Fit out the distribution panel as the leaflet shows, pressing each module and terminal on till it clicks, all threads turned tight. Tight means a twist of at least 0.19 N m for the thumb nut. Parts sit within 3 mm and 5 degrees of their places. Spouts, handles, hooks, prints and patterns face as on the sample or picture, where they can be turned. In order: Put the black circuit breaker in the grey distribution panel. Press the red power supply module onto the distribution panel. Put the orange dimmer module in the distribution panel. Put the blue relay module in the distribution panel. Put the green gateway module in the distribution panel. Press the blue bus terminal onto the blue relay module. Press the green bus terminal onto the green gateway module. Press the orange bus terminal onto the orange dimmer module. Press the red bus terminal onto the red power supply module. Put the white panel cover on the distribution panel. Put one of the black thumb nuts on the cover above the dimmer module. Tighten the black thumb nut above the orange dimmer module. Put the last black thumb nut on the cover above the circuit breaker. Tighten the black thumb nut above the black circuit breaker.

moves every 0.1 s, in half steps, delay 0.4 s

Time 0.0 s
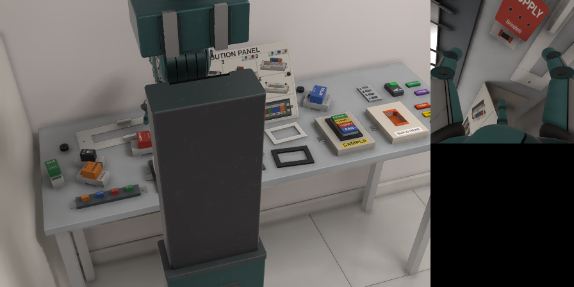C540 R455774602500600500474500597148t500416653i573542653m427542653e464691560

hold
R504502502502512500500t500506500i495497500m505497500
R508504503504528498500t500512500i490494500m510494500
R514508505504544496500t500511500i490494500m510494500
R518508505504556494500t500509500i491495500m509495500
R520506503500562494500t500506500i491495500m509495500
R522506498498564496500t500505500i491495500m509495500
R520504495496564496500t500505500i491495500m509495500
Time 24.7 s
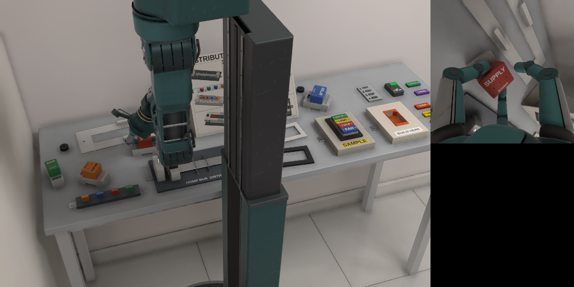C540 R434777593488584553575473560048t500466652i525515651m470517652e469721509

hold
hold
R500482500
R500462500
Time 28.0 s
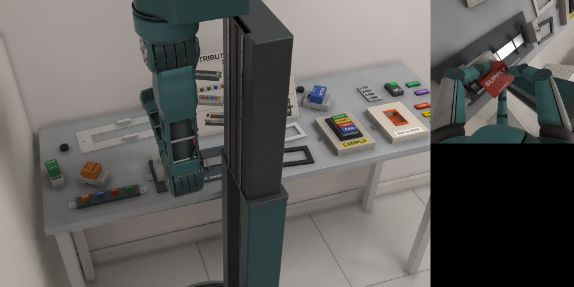C540 R473760565554582517565472429042t500467652i519511649m470517652e476722482

R500532500
R500524500
R500520500
R500518500
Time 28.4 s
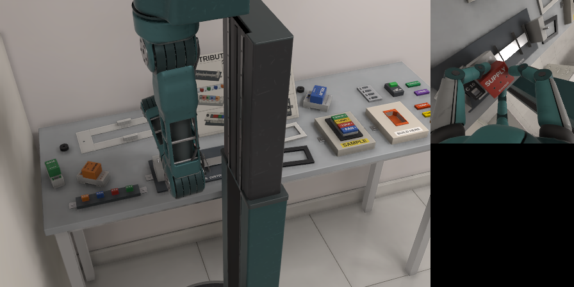C540 R473767565554582517565472429042t500467652i519511649m470517652e476722481

R500518498
R502524500
R506528502
R508532501
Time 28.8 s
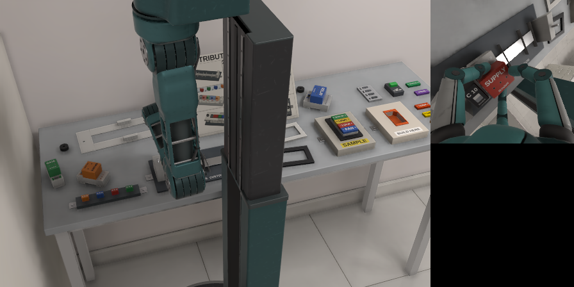C540 R473772565554582517565472429042t500467652i519511649m471517652e476722481

R508534501
R508538501498502500500
R510540501
hold
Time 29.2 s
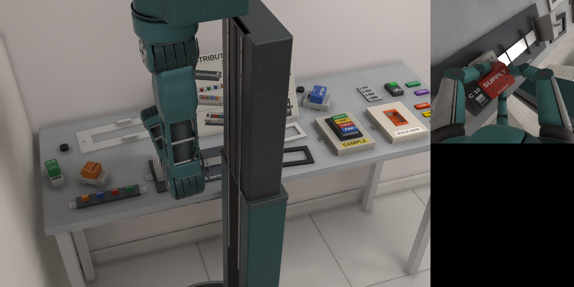C540 R472774565554582518565473429043t500468651i521512649m471517651e476722481

hold
R510526501t500510498i495497498m515492498
R510512501t500520493i484491491m526485491
R510500501t500529487i474485482m536479481
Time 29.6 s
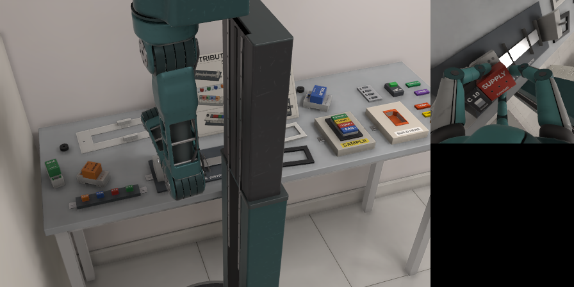C540 R472775565553583519566474429042t500469651i519511649m470517649e476722481

R510490501t500522491i481489488m528484488
R510490501t500508497i495497497m510494497
R506492500t500499500i503502501m499500500
Rt500499500i504502501m499501500
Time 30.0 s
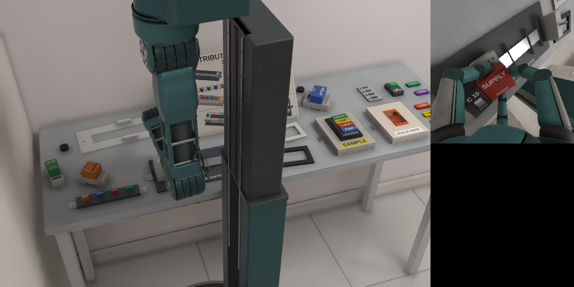C540 R472775565553583517565473429040t500469651i517510648m471517650e476722481

Rt500499500i504502501m499501500
R498500500t500499499m499501499
Ri502501500
hold
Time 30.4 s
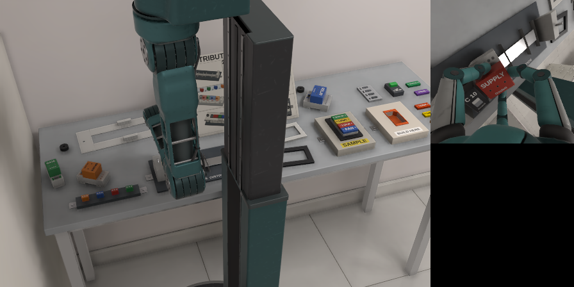C540 R474773565554583517565472429043t500467651i518510648m469518651e476722481

hold
R500494498
R500488500m501500500
R498482500m502499500
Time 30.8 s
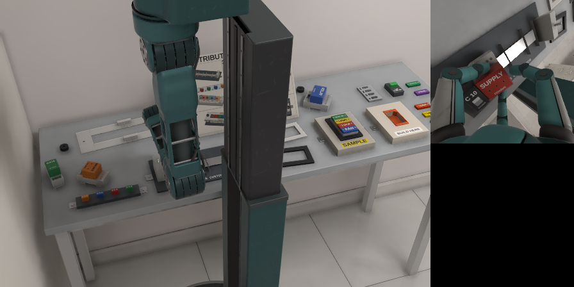C540 R473773565554583517565472429048t500465651i521512649m468519650e476722481

R498478498t500499502i504502504m499501503
R496480498t500504502i499499504m503498503
R496486496t500509502i495497503m508496502
Rt500511500i497498500m510494500
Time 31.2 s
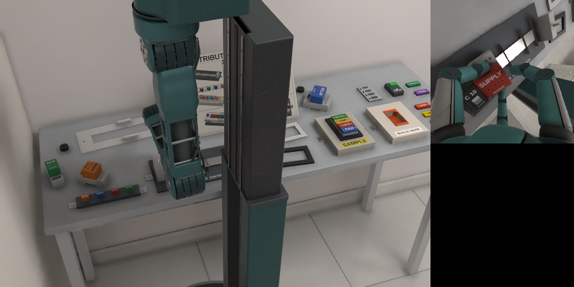C540 R473772565554583517565472429048t500465650i521512649m468519650e476722481

R500498498t500501499m502499499
Rt500505497i494497497m507496497
Rt500508497i491495497m509495497
R500500500
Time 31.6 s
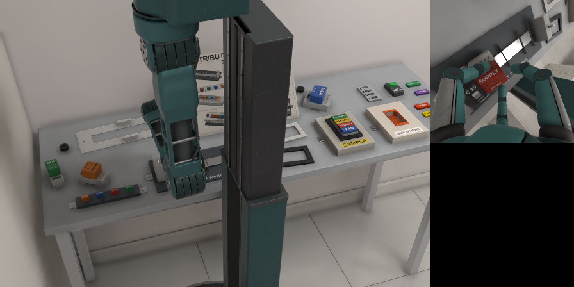C540 R472768564554583517565473429043t500468653i520512653m471517653e477722481

hold
hold
R500506500498500500500
R502512500498500498500
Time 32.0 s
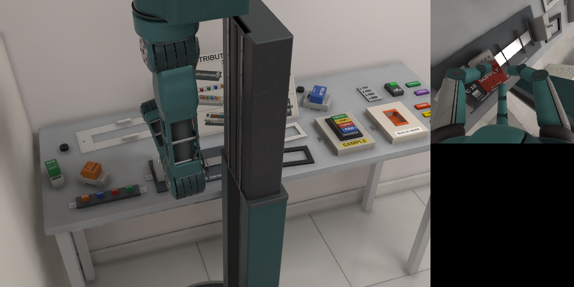C540 R473768564554583517565472429034t500471652i514508650m473515652e477722481

R502518500
R502524498t500504499
R502528498
R504534498
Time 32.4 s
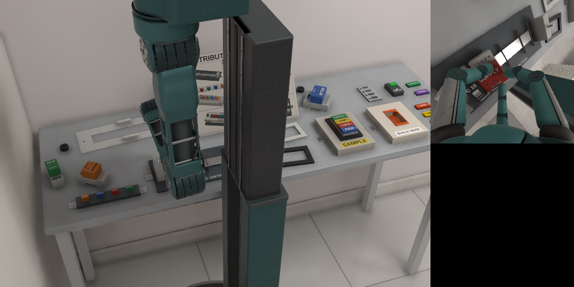C540 R472768564554583516565472429031t500472652i511506649m473516652e476722481

R504540498
R504544498
R504544498
R498502506500500500500
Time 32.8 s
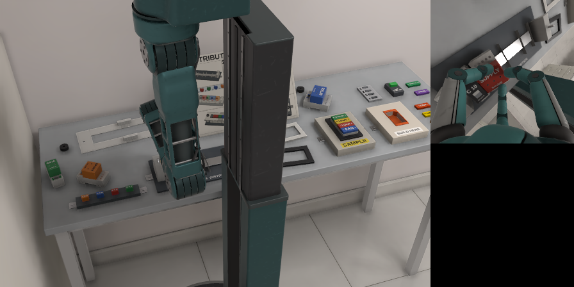C540 R472769564554582518565472429031t500473651i511506649m472516651e477722481

Rm509495499
R499506508m507496499
hold
Rm508495498
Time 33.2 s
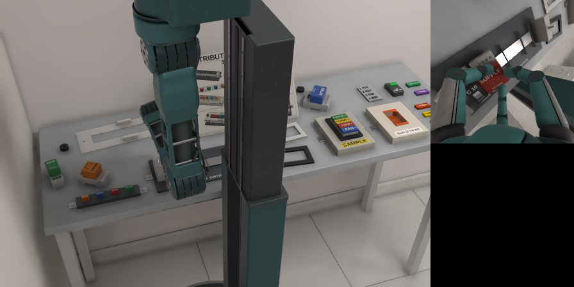C540 R472769565554582518565473429031t500473650i511506649m472516651e476722481

R500506504
R500504504
R500502502
Rt500505499i498499499m510494497
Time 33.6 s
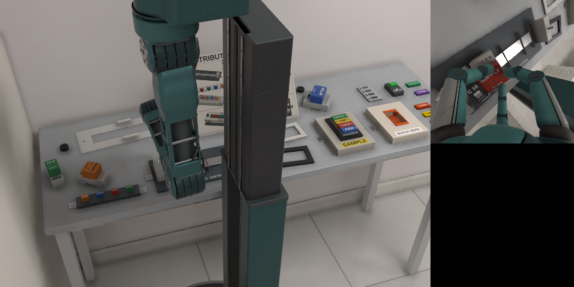C540 R472768565554582518566472430031t500474651i511506649m472516652e477722481

R500500500m511494497
R500496500503502492500t500503499i502501500m508495498
R496490498506504479500t500494500i514508503m500500499
R490492495512504469500t500487500i524514504m493504500
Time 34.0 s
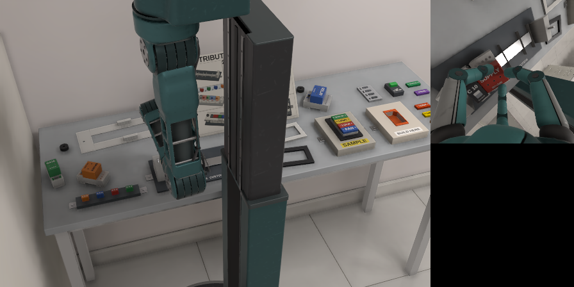C540 R472768565554582518565472430031t500473651i511506649m472516652e477722481

R487496493515504465500t500486501i523513503m490506501
R489500493512504473500m491505501
hold
Rt500499500i503502500
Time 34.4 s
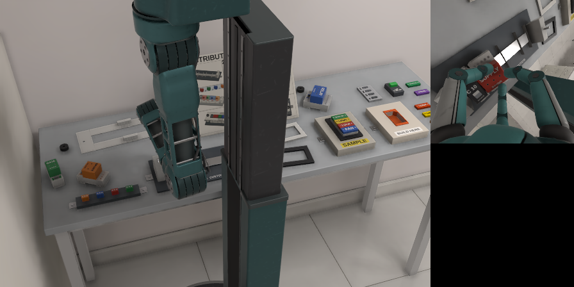C540 R472767565562576519561469428036t500470652i517510650m474515652e478722483

R500500500500500500500
R500500500
hold
hold
